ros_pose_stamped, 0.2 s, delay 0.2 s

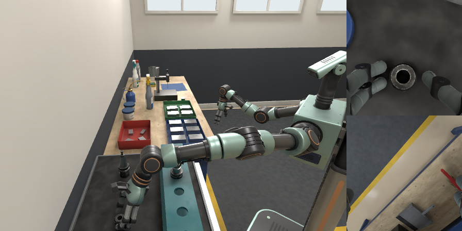R 656 -237 843, 0 0 -100, 0 100 0, 126, tips 0 -75 146, 12 74 147, -12 74 147. L 452 873 983, 23 44 -87, 88 -47 0, 45, tips 0 32 145, 12 -31 147, -12 -31 147. Camera 14 1132 1594, 57 -69 -44, -77 -64 0
right_pose: {position: {x: 0.6563, y: -0.2369, z: 0.8425}, orientation: {x: 0.000, y: -1.000, z: 0.001, w: 0.001}}
right_gripper: {position: 0.1261}
right_thumb: {thumb_x: 0.0000, thumb_y: -0.0749, thumb_z: 0.1456}
right_index: {index_x: 0.0115, index_y: 0.0736, index_z: 0.1467}
right_middle: {middle_x: -0.0115, middle_y: 0.0736, middle_z: 0.1467}
left_pose: {position: {x: 0.4522, y: 0.8731, z: 0.9827}, orientation: {x: -0.829, y: -0.498, z: -0.220, w: 0.132}}
left_gripper: {position: 0.0452}
left_thumb: {thumb_x: 0.0000, thumb_y: 0.0318, thumb_z: 0.1454}
left_index: {index_x: 0.0115, index_y: -0.0305, index_z: 0.1470}
left_middle: {middle_x: -0.0115, middle_y: -0.0306, middle_z: 0.1468}

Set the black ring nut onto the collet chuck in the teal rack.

right_pose: {position: {x: 0.6563, y: -0.2370, z: 0.8423}, orientation: {x: 0.000, y: -1.000, z: 0.000, w: 0.001}}
left_pose: {position: {x: 0.4526, y: 0.8734, z: 0.9816}, orientation: {x: -0.829, y: -0.498, z: -0.220, w: 0.132}}
left_gripper: {position: 0.0354}
left_thumb: {thumb_x: 0.0000, thumb_y: 0.0268, thumb_z: 0.1454}
left_index: {index_x: 0.0115, index_y: -0.0245, index_z: 0.1470}
left_middle: {middle_x: -0.0115, middle_y: -0.0256, middle_z: 0.1468}
